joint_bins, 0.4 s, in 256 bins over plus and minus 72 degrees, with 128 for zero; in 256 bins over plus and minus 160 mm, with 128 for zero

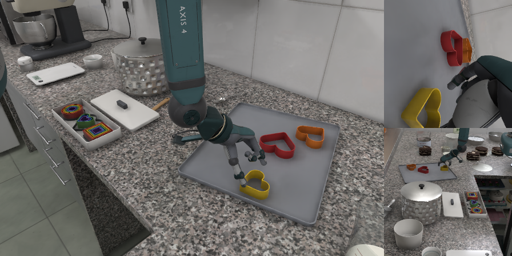R joints 19 68 109 -45 -47, 558 -183 52, 15 -52 -84, 96 29 -1, 51, tips 15 2 124, 15 92 125, 6 43 74. Torso joints 896. Base. Camera 190 -519 498, 43 71 -56, 84 -53 -3

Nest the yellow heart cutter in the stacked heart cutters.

128 134 123 127 128 121 128 131 128 128 125 128 128 128 129 128 128 128 128
